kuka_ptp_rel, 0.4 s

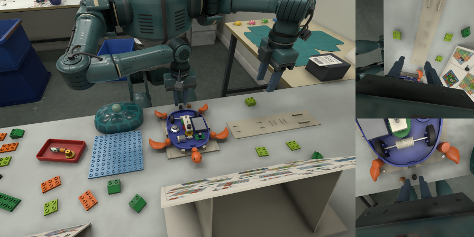R joints 79 16 -91 115 -101 91 -76, 320 8 834, 0 1 -100, -9 -100 -1, 23. L joints 93 50 -80 100 94 -102 134, 464 243 969, -1 0 -100, 100 -10 -1, 53. Torso joints 325. Base. Camera 874 -155 1316, -68 19 -71, 28 96 -2

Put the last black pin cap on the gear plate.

R: PTP_REL {A1 -0.66, A2 -0.04, A3 -0.77, A4 -0.51, A5 -0.97, A6 -0.68, A7 -0.33}
